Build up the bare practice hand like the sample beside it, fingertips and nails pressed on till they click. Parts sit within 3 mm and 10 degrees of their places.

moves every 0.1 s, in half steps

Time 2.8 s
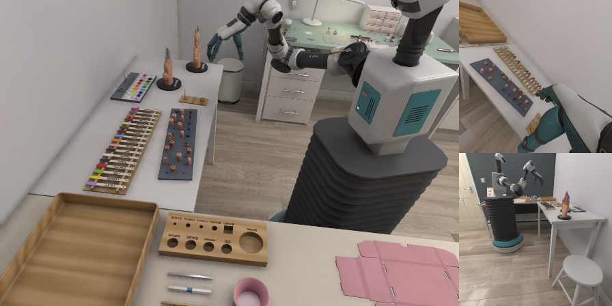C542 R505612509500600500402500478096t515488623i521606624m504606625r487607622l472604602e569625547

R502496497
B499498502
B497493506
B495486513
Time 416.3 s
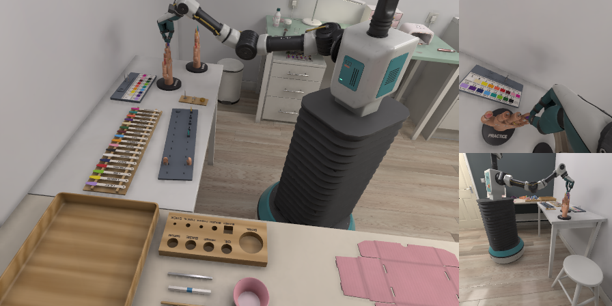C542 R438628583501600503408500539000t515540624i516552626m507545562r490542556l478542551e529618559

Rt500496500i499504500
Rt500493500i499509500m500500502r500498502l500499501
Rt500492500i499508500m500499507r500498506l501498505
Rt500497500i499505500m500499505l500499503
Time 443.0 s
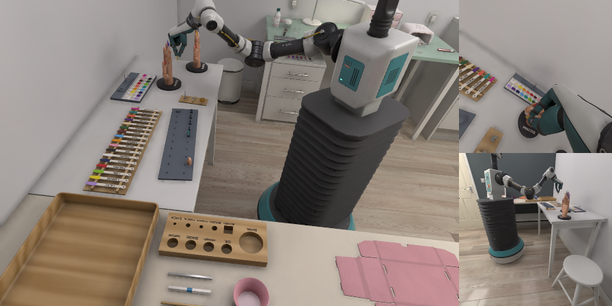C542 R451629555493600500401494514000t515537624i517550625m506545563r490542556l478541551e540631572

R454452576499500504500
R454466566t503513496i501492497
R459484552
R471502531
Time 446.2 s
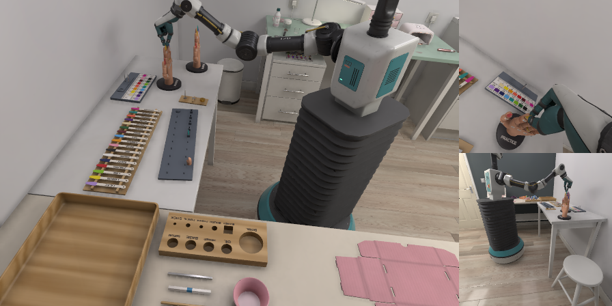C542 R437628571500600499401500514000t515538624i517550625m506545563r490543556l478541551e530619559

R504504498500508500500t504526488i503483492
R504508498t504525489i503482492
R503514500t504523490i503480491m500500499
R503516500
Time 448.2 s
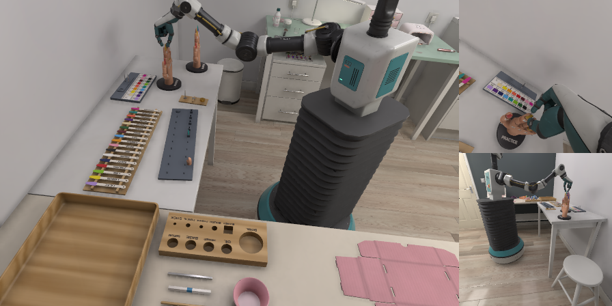C542 R437628571500600499401501517006t515532624i517561625m506544567r490541559l479539553e529619559

Rt500499501i499503500m500500505r500499506l500499503
R506492499i499499500m500501503l500500502
R505480496500498500500t500502500m500500502r500499505l501500502
R507468488500496500500t500495500i499504500m500500502r500500502
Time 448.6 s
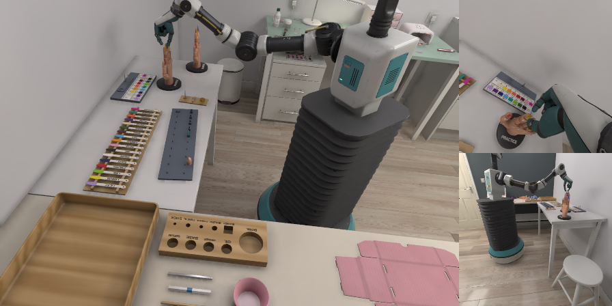C542 R437626571500600499401501516006t515532624i516562625m506544572r490540565l479539557e529619559

R514468463500488500500m500500502r500500502l500500502
R521474438500482500500m500500502l500500502
R528488415500476500500
R532500401500470500500
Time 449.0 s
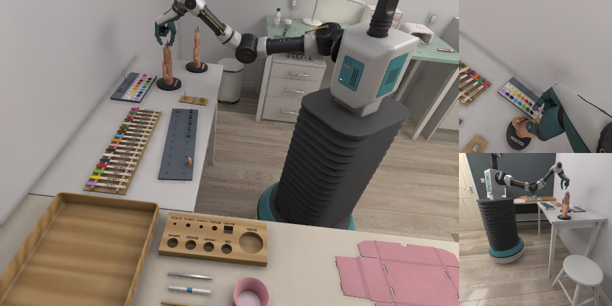C542 R441623557500600499400500503014t515526625i515566625m506544574r490540566l479539559e529620556

R534510397500466500500l500500501
R533514396500464500500
R532516401500462500500
R531518405498462499500
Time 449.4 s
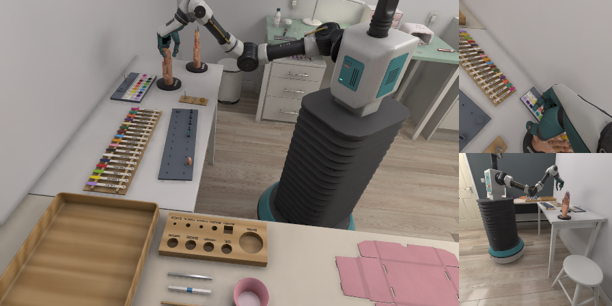C542 R447626537500600500403500477014t515526625i515566625m506544574r490540566l478539560e530628552

R530518409498462499500
R529520411500462500500
R528520412499462502500
R528520415500464500500
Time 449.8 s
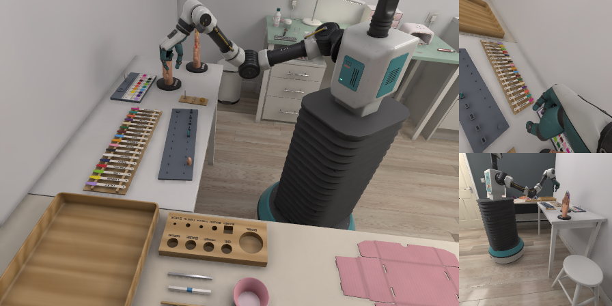C542 R452631518500600500412500452014t515526625i515566625m506544574r490540566l478539560e532633545

R527520417500464500500
R525522418500462500500
R525524418498462499500
R527522420500462500500
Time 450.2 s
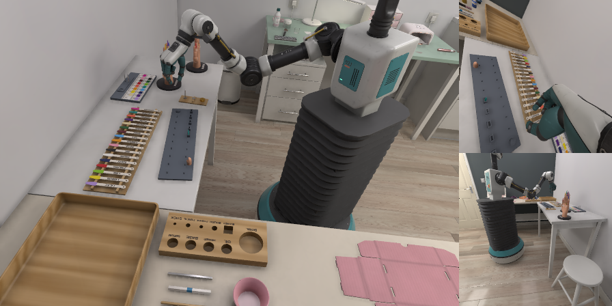C542 R457637502501600500428501431014t515526625i515566625m506544574r490540566l478539560e533637536

R528522418499462502500
R527524417499464502500
R525526418500464500500
R527526417500464500500
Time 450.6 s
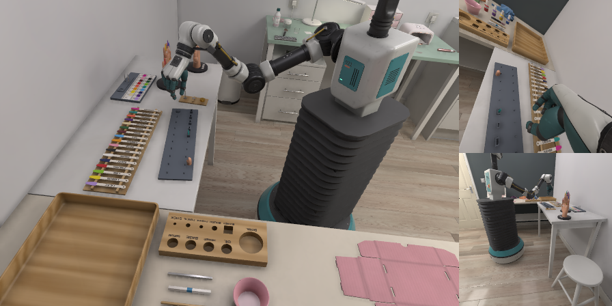C542 R462642485500600500449500414014t515526625i515566625m506544574r490540566l478539560e534639525

R528528415500462500500
R529532414500462500500
R529534411500462500500
R530534407499464502500
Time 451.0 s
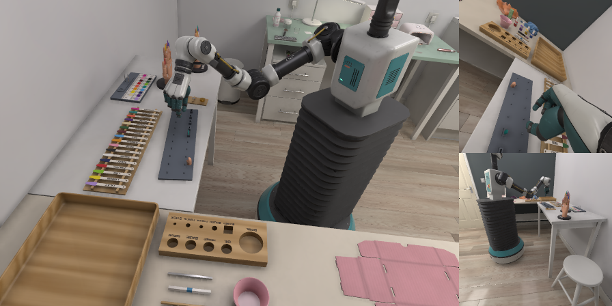C542 R467650467500600500474501404014t515526625i515566625m506544574r490540566l478539560e537639512

R529536404499466502500
R531540405500468500500
R530542407500470500500
R529542414500474500500
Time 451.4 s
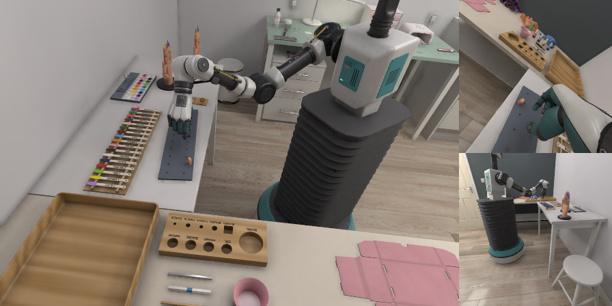C542 R472659447500600501496501400014t515526625i515566625m506544574r490540566l478539560e540636499

R525540426499482502500
R521538440499490502500
R514530463
R509524479i500501500
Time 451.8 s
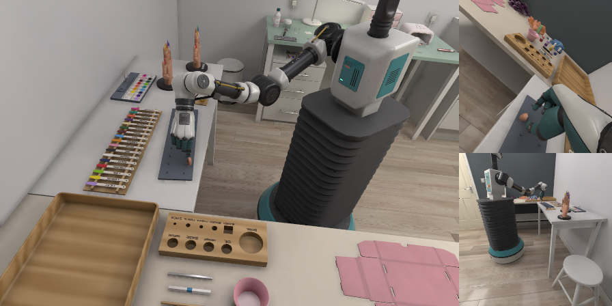C542 R476666436500600500503500400014t515526625i515566625m506544574r490540566l478539560e543634492

R503516492
R502508497
hold
hold
